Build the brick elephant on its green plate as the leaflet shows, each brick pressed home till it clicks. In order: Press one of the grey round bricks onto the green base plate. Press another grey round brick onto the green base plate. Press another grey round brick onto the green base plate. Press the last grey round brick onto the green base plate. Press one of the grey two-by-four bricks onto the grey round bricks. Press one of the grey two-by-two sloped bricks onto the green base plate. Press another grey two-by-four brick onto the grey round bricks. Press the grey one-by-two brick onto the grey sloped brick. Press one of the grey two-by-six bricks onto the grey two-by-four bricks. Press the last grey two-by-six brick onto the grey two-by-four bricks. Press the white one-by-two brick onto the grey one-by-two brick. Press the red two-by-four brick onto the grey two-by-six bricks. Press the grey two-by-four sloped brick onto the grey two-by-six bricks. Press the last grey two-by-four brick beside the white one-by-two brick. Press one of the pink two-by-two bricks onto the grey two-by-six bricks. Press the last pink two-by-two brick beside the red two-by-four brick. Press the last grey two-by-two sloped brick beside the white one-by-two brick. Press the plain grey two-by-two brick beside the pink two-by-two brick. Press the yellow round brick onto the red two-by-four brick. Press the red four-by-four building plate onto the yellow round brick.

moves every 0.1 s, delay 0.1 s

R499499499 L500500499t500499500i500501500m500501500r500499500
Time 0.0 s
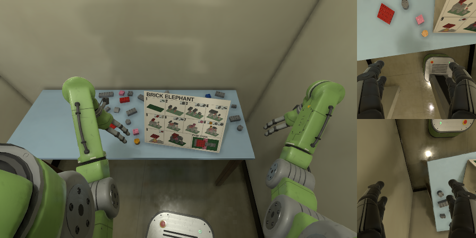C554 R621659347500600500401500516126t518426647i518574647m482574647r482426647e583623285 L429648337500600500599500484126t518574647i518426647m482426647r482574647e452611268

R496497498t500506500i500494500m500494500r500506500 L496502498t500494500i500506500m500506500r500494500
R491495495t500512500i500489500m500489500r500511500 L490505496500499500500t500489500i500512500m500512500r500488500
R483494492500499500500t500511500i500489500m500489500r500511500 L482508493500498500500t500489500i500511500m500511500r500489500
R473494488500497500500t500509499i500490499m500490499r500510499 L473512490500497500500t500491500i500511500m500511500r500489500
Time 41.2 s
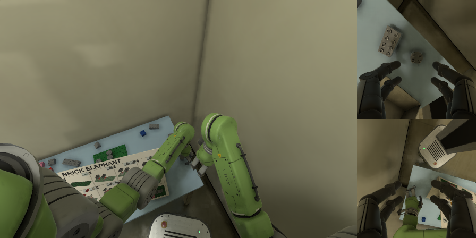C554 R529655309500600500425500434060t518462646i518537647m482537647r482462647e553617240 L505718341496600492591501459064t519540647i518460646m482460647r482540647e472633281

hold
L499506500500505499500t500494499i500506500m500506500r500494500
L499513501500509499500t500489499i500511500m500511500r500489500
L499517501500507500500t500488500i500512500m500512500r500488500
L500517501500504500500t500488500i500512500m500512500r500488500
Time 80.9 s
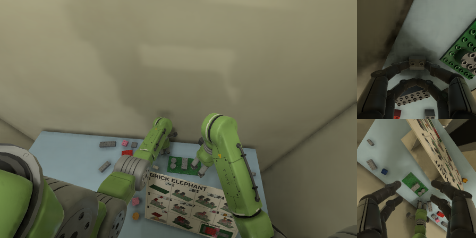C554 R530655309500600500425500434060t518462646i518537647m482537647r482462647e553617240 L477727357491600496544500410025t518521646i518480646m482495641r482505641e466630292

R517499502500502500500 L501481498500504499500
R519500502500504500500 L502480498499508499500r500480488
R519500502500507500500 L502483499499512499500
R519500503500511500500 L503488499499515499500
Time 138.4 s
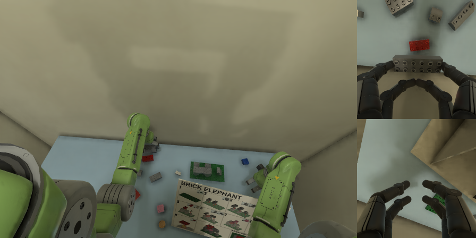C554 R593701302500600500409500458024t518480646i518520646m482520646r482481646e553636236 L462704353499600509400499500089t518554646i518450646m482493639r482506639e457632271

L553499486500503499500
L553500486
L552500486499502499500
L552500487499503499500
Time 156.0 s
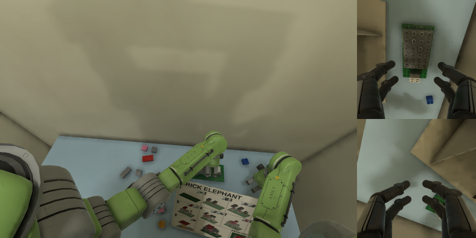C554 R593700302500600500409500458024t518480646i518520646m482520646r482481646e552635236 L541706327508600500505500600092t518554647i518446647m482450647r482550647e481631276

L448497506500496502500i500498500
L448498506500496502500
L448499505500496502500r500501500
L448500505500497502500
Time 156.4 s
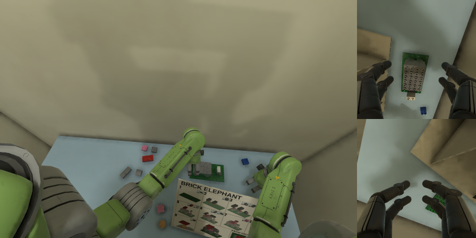C554 R593700302500600500409500458024t518480646i518520646m482520646r482481646e552635236 L518704329507600500499500600102t518559647i518441647m482442647r482558647e468633269

L448501506500497502500
L448501506500496502500
L448502506500496502500
L448503506500496502500
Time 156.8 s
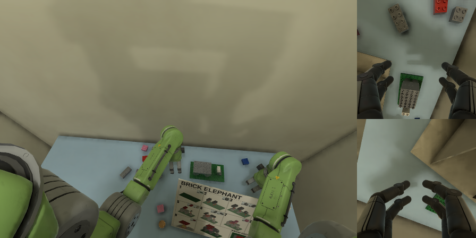C554 R593700302500600500409500458024t518480646i518520646m482520646r482481646e553635236 L496704332505600500494500600102t518559647i518441647m482442647r482558647e461634263

L448506506500496502500
L449508505500497503500
L451512506500497503500
L453516505501496502500
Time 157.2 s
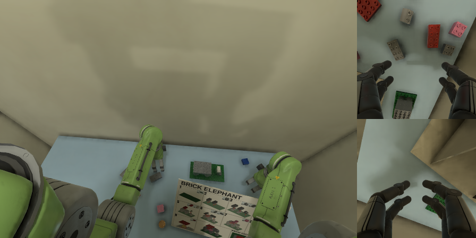C554 R594700302500600500409500458024t518480646i518520646m482520646r482481646e553635236 L473707334503600500489501599102t518559647i518441647m482442647r482558647e457635260

L462519504501497502500
L472521503501498502500
L483519502
L492514500
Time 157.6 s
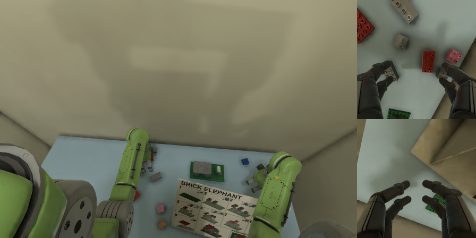C554 R594700302500600500409500458024t518480646i518520646m482520646r482481646e553635236 L459716336501600500485500599102t518559647i518441647m482442646r482558647e457637260

L498507500
hold
L500500499
hold
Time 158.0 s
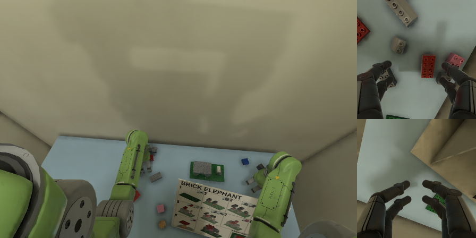C554 R593700302500600500409500458024t518480646i518520646m482520646r482481646e553635236 L457719336501600500485500599102t518559647i518441647m482442646r482558647e456638261

L500499499500499500500
hold
L500503500
L501509500500500501500
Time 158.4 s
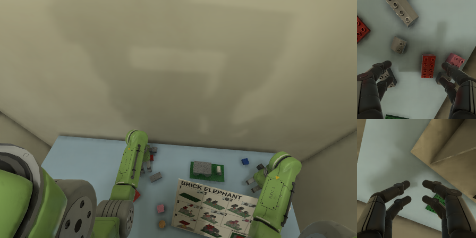C554 R594700302500600500409500458024t518480646i518520646m482520646r482481646e553635236 L457719336501600500484500599102t518559647i518441647m482442646r482558647e456638261

L501513500
L501516499
L500514499500500500500
L500509499
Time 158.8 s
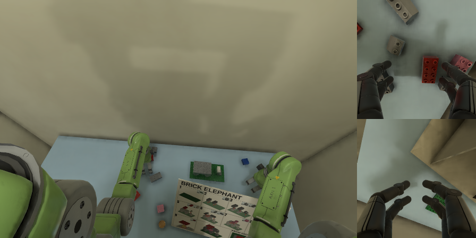C554 R593700302500600500409500458024t518480646i518520646m482520646r482481646e553635236 L458725336500600500484500599102t518559647i518441647m482442646r482558647e456639263

L500504499
L500501499
hold
hold
Lt500495500i500504500m500505500r500496500
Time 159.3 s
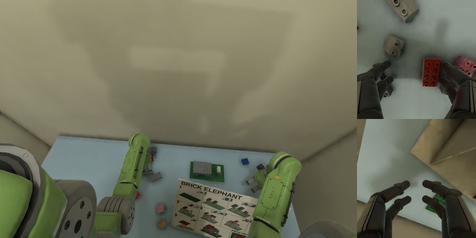C554 R594700302500600500409500458024t518480646i518520646m482520646r482481646e553635236 L458727336500600500484500599102t518559647i518441647m482442646r482558647e457639264

hold
Li500504500m500505500r500496500
Lt500498500i500504500m500505500r500495500
Li500504500m500505500r500495500
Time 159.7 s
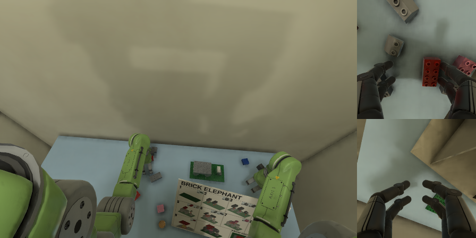C554 R594700302500600500409500458024t518480646i518520646m482520646r482481646e553635236 L458727336500600500484500599093t518554647i518445647m482447646r482554647e457639264

Lt500498500i500504500m500505500r500495500
Lt500497500i500504500m500506500r500495500
Lt500496500i500504500m500505500r500495500
Lt500496500i500504500m500505500r500495500
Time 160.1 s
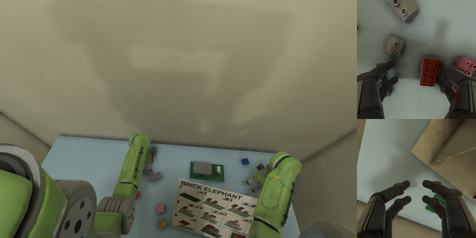C554 R594700302500600500409500458024t518480646i518520646m482520646r482481646e553635236 L458727337500600500484500599086t518551647i518450647m482453646r482548647e457639264

Lt500497500i500504500m500505500r500495500
Lt500497500i500504500m500505500r500495500
Lt500496500i500505500m500505500r500495500
Lt500496500i500505500m500505500r500495500
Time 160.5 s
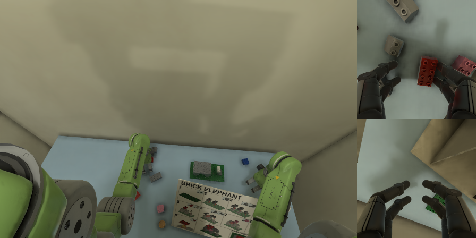C554 R594700302500600500409500458024t518480646i518520646m482520646r482481646e553635236 L458727337500600500484500599077t518547647i518455647m482459646r482542647e457639264

Lt500496500i500505500m500505500r500495500
Lt500495500i500505500m500505500r500495500
Lt500495500i500505500m500505500r500495500
Lt500495500i500505500m500505500r500495500
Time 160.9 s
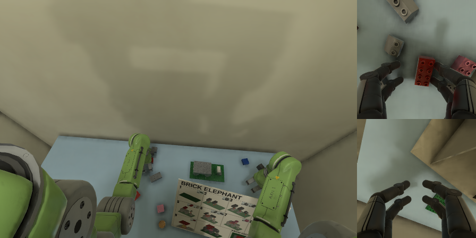C554 R594700302500600500409500458024t518480646i518520646m482520646r482481646e553635236 L458727337500600500484500599065t518541647i518461647m482465646r482537647e457639264

Lt500495500i500505500m500505500r500495500
Lt500495500i500505500m500505500r500495500
Lt500495500i500505500m500505500r500495500
Lt500495500i500505500m500505500r500495500
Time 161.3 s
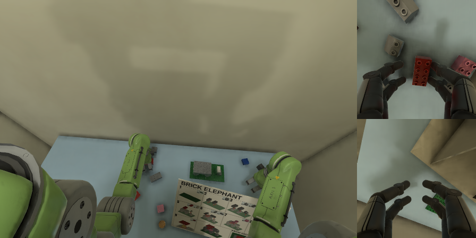C554 R594700302500600500409500458024t518480646i518520646m482520646r482481646e553635236 L458727337500600500484500599053t518535647i518466647m482471646r482531647e457639264

Lt500495500i500505500m500505500r500495500
Lt500495500i500506500m500505500r500495500
Lt500495500i500506500m500505500r500495500
Lt500495500i500506500m500505500r500495500
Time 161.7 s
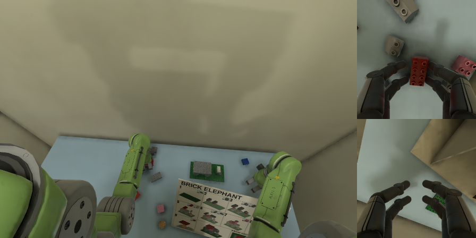C554 R594700302500600500409500458024t518480646i518520646m482520646r482481646e553635236 L458727337500600500484500599040t518529647i518473647m482477646r482525647e457639264

Lt500495500i500506500m500505500r500495500
Lt500494500i500506500m500499500r500499500
Lt501500500i500506500
Lt500498499i500502499m500503499r500497499
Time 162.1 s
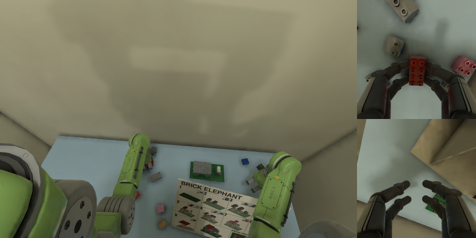C554 R594700302500600500409500458024t518480646i518520646m482520646r482481646e553635236 L458727337500600500484500599029t518524647i518479647m482477647r482523647e456639264

Lt500488496i500516494m500519494r500483494
Lt500477491i500529486m500531486r500469486
Lt500471487i500537479m500539479r500461479
Lm500538480
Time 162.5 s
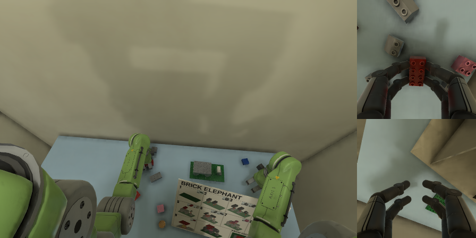C554 R594700302500600500409500458024t518480646i518520646m482520646r482481646e553635236 L458727336500600500484500599026t518522646i518481646m482479646r482521646e457639264

Lt500473488i500537480r500462480
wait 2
L500493499
L501485499
L504479499500498500500
L508475498500495500500
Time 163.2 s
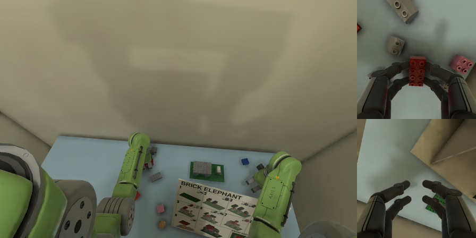C554 R594700302500600500409500458024t518480646i518520646m482520646r482481646e553635236 L458724336500600500484500599025t518522646i518481646m482479646r482520646e457639263

L514473498500490500500
L519473497499486500500
L525476496499483500500
L529479496500482500500
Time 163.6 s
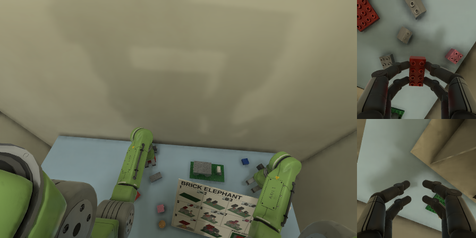C554 R594700302500600500409500458024t518480646i518520646m482520646r482481646e553635236 L464713336499600500470500595025t518522646i518481646m482479646r482520646e457636260

L532485495500482499500
L533489495499482499500
L534493495499482499500
L536494495500482499500
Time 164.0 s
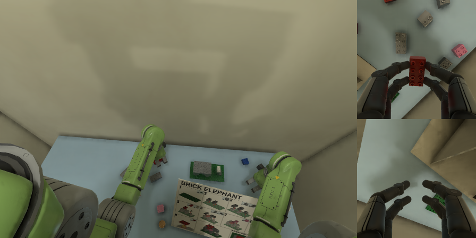C554 R593700302500600500409500458024t518480646i518520646m482520646r482481646e553635236 L478706334499600500445500584025t518522646i518481646m482479646r482520646e458633260

L536497495500482500500
L536498495500482500500
L535499494500482499500
L535499494500482499500
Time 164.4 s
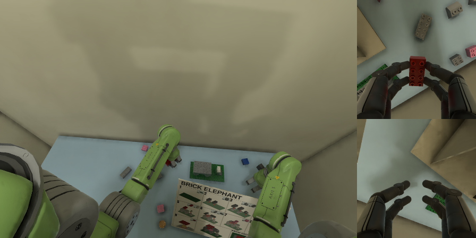C554 R593700302500600500409500458024t518480646i518520646m482520646r482481646e553635236 L494704333499600500425499566025t518522646i518481646m482479646r482520646e461632264

L535500495500482499500
L536500495500482499500
L535499495500482499500
L535498495500482499500
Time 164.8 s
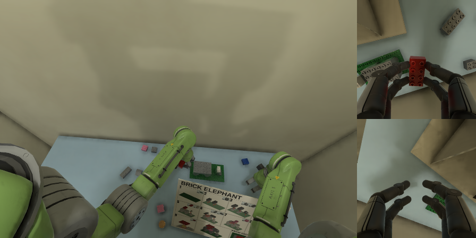C554 R593700302500600500409500458024t518480646i518520646m482520646r482481646e553635236 L509705331499600500410499543025t518522646i518481646m482479646r482520646e466630268

L535499495500482499500
L534499495500483499500
L530498495500486499500
L526499495500489499500
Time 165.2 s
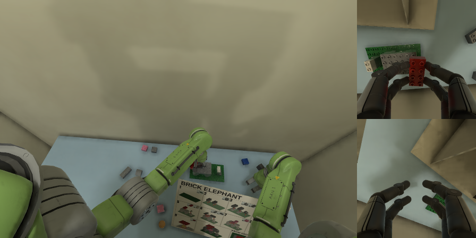C554 R593700302500600500409500458024t518480646i518520646m482520646r482481646e552635236 L525704329499600500401499517025t518522646i518481646m482479646r482520646e474628273

L520500496500493499500
L514500498
L507500498
L502499499
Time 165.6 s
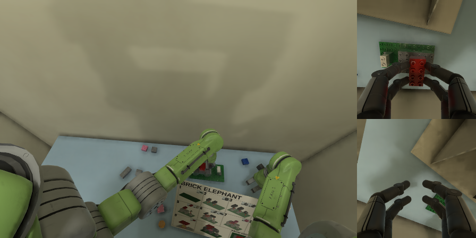C554 R593700302500600500409500458024t518480646i518520646m482520646r482481646e552635236 L534704328500600500400500506025t518522646i518481646m482479646r482520646e479626276

hold
hold
L498501498
L497503497500501500500
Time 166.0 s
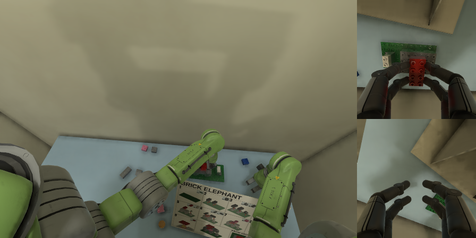C554 R593700302500600500409500458024t518480646i518520646m482520646r482481646e552635236 L535704328500600500400500506025t518522646i518481646m482479646r482520646e480626276

L497507498
L498510499
L499510499
L499508499
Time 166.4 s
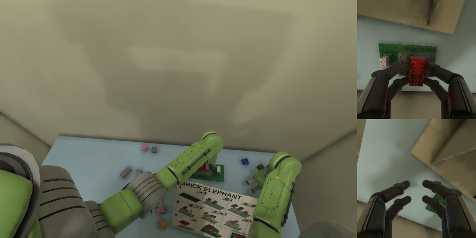C554 R593700302500600500409500458024t518480646i518520646m482520646r482481646e552635236 L534707327500600500400500507025t518522646i518481646m482479646r482520646e479627276

L499505500
L499503499
L500501499
hold
